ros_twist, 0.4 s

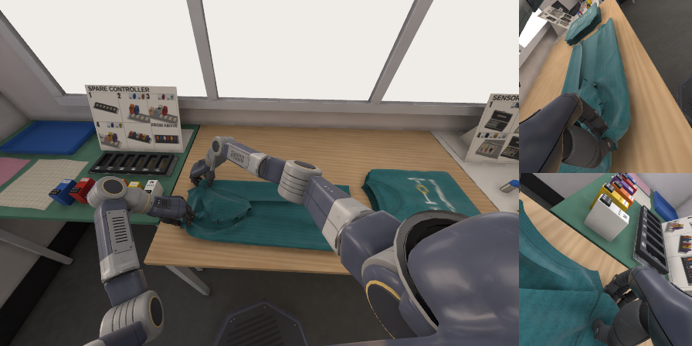R 643 38 816, -1 -2 -100, 42 91 -2, 28, tips 16 29 122, 21 70 124, 4 74 124, -13 73 122, -28 75 109. L 458 126 860, -1 -7 -100, 13 99 -7, 0, tips 14 -44 122, 16 -59 125, 4 -58 125, -13 -51 121, -28 -53 109. Base. Camera 107 -25 1454, 62 -21 -76, -32 -95 0

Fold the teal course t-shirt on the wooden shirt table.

right_twist: {linear: {x: 0.000, y: 0.000, z: 0.000}, angular: {x: 0.00, y: 0.00, z: 0.00}}
right_gripper: {position: 0.025}
right_thumb: {thumb_x: -0.001, thumb_y: -0.019, thumb_z: 0.006}
right_index: {index_x: 0.000, index_y: 0.002, index_z: 0.001}
right_middle: {middle_x: 0.000, middle_y: -0.003, middle_z: 0.003}
right_ring: {ring_x: 0.000, ring_y: -0.008, ring_z: 0.000}
right_little: {little_x: 0.001, little_y: -0.009, little_z: 0.000}
left_twist: {linear: {x: 0.000, y: 0.000, z: 0.000}, angular: {x: 0.00, y: 0.00, z: 0.00}}
left_gripper: {position: 0.000}
left_thumb: {thumb_x: 0.000, thumb_y: 0.000, thumb_z: 0.000}
left_index: {index_x: 0.000, index_y: 0.000, index_z: 0.000}
left_middle: {middle_x: 0.000, middle_y: 0.000, middle_z: 0.000}
left_ring: {ring_x: 0.000, ring_y: 0.000, ring_z: 0.000}
left_little: {little_x: 0.000, little_y: 0.000, little_z: 0.000}
cmd_vel: {linear: {x: 0.000, y: 0.000}, angular: {z: 0.000}}
